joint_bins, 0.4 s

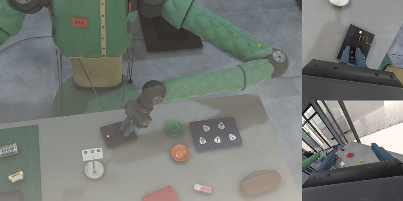R joints 50 42 -5 98 -70 71 -18, 816 -354 406, 39 92 -7, 89 -39 -23, 110. L joints 69 63 -78 141 -111 62 17, 540 129 30, 25 -48 -84, -88 -47 0, 19. Torso joints 513. Camera 1330 81 1411, -55 9 -83, 6 100 7

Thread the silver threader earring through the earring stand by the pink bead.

128 128 128 128 128 128 128 255 128 128 128 128 128 128 128 12 128
